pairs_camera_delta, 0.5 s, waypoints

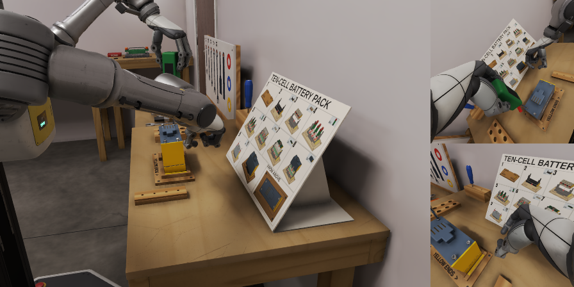R -40 3 908, -21 65 73, 89 -18 41, 5, tips 17 35 122, 18 66 124, 7 46 80, -11 43 71. L -129 -226 1011, 2 93 36, -95 -8 29, 36, tips 14 -25 134, 23 -77 136, 5 -77 136, -11 -71 131. Base. Camera 448, -2 -93 -36

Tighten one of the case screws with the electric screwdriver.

R: position x=+0 y=+0 z=+0 grip=+1 thumb thumb_x=+0 thumb_y=+0 thumb_z=+0 index index_x=+0 index_y=+0 index_z=+0 middle middle_x=+0 middle_y=+0 middle_z=+0 ring ring_x=+0 ring_y=+0 ring_z=+0 | L: position x=+0 y=+6 z=+2 rotation rx=+0.1 ry=+1.2 rz=+0.1 grip=-15 thumb thumb_x=+0 thumb_y=-31 thumb_z=-10 index index_x=+0 index_y=+21 index_z=-6 middle middle_x=+1 middle_y=+11 middle_z=-3 ring ring_x=+1 ring_y=+3 ring_z=-1 | base forward=+0 left=+0 turn_left=+0.0
